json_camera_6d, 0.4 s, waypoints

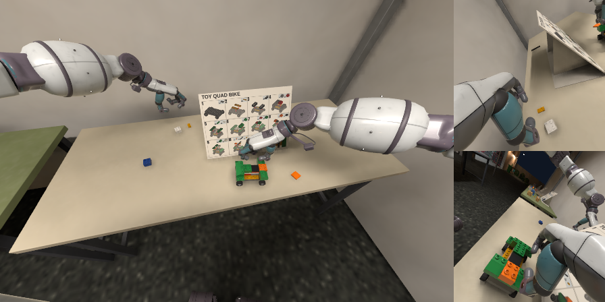R 111 35 644, -17 63 76, -98 -7 -16, 24, tips 24 27 133, 25 88 135, 9 54 93. L -274 -213 779, 0 62 78, -86 40 -31, 25, tips 24 -26 133, 25 -90 135, 9 -54 92. Base. Head 6 51. Camera 605, 0 -63 -77
{"right": {"position": [0.111, 0.035, 0.644], "rotation": [0.048, 0.776, -0.629, -0.985, -0.068, -0.159], "gripper": 0.024, "thumb": [0.024, 0.027, 0.133], "index": [0.025, 0.088, 0.135], "middle": [0.009, 0.054, 0.093]}, "left": {"position": [-0.274, -0.213, 0.779], "rotation": [0.508, 0.673, -0.538, -0.862, 0.398, -0.315], "gripper": 0.025, "thumb": [0.024, -0.026, 0.133], "index": [0.025, -0.090, 0.135], "middle": [0.009, -0.054, 0.092]}, "base": [0.000, 0.000, 0.000], "head": [0.109, 0.885]}

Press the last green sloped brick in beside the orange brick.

{"right": {"position": [0.111, 0.034, 0.643], "rotation": [0.049, 0.775, -0.630, -0.984, -0.070, -0.162], "gripper": 0.026, "thumb": [0.024, 0.025, 0.133], "index": [0.025, 0.090, 0.135], "middle": [0.009, 0.054, 0.092]}, "left": {"position": [-0.278, -0.201, 0.787], "rotation": [0.500, 0.674, -0.543, -0.866, 0.394, -0.308], "gripper": 0.025, "thumb": [0.024, -0.026, 0.133], "index": [0.024, -0.090, 0.135], "middle": [0.009, -0.054, 0.092]}, "base": [0.000, 0.000, 0.000], "head": [0.102, 0.886]}
